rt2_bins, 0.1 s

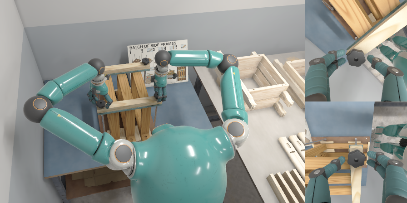R 382 -21 374, 0 0 -100, -100 -5 0, 53, tips 0 -35 145, 12 35 146, -12 34 146. L 381 265 372, 0 0 -100, -68 -73 0, 53, tips 0 36 145, 12 -34 146, -12 -34 146. Base. Camera -456 289 1360, 61 -21 -76, -25 -97 7

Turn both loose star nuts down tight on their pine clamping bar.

0 128 128 128 129 127 175 158 128 132 128 128 124 128 128 125 128 128 128 128 128 128 174 158 128 124 128 128 131 128 128 131 128 128 128 128
